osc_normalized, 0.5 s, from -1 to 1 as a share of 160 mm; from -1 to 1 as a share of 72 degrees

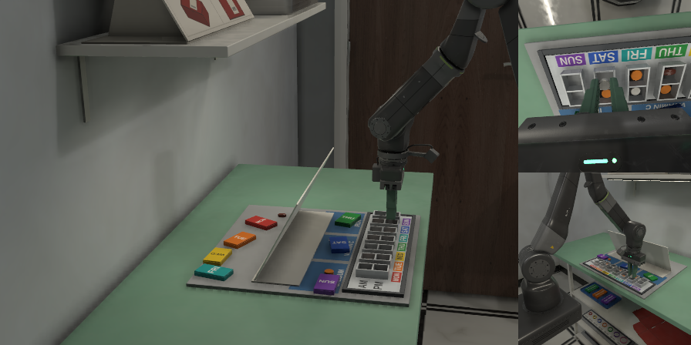R 454 -163 54, 0 0 -100, 1 100 0, 15. Base. Camera 350 1448 645, 24 -93 -29, -97 -24 -3

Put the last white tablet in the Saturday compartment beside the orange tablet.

[-0.005, 0.001, -0.029, 0.000, 0.000, 0.000, 0.77, 0.000, 0.000, 0.000]
